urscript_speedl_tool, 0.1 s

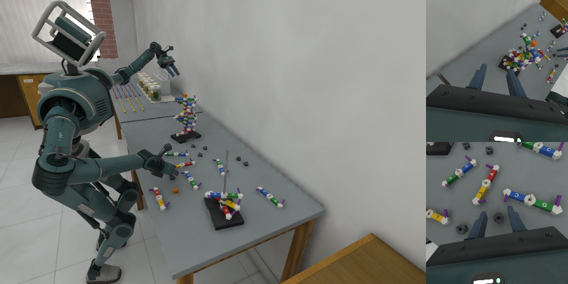R -163 605 856, 33 69 64, 89 0 -46, 44. L -230 297 1494, 63 70 -34, -48 0 -88, 44. Base. Camera 1429, 2 46 89, 100 -4 0

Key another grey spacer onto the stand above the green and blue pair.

speedl(in_tool([-0.042, -0.003, 0.043, 0.13, 0.00, -0.12]), a=5) # right
rq_move(152) # right
speedl(in_tool([0.000, 0.000, 0.000, 0.00, 0.00, 0.00]), a=5) # left
rq_move(152) # left
set_base([0.000, 0.000, 0.00])
